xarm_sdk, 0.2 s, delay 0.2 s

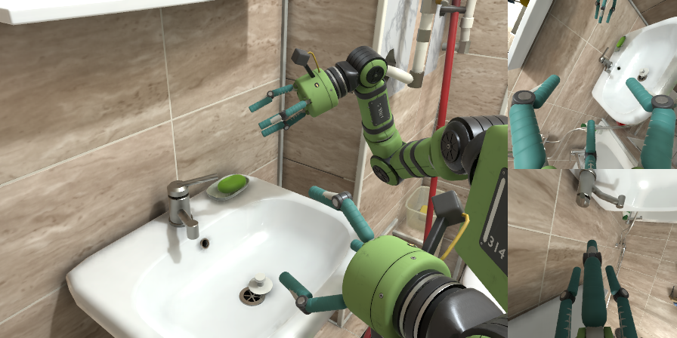R 412 -387 344, 90 11 -41, -38 64 -66, 51. L 400 10 361, 37 -91 -18, -86 -27 -43, 102. Camera 513 390 659, -10 -88 -47, -99 11 0
right.set_servo_cartesian([411.6, -386.9, 344.4, -122.0, 38.4, -104.3])
right.set_gripper_position(424)
left.set_servo_cartesian([399.7, 10.3, 360.5, -112.6, -62.0, -137.5])
left.set_gripper_position(850)

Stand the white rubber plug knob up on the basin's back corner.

right.set_servo_cartesian([418.6, -359.9, 268.3, -130.5, 24.4, -98.3])
right.set_gripper_position(422)
left.set_servo_cartesian([399.7, 10.3, 360.5, -112.5, -62.0, -137.5])
